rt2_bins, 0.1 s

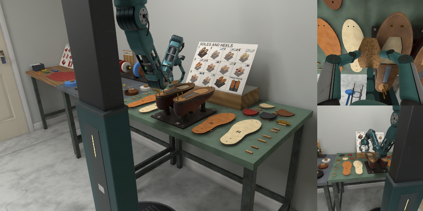R 471 161 171, 0 -1 -100, -47 -88 1, 53, tips 0 -35 152, 30 18 152, -30 17 151. Base. Camera -555 -832 553, 62 70 -35, 73 -68 -6

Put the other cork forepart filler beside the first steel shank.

0 128 124 128 128 128 128 168 128 128 128 128 128 128 128 128 128 128 128 128
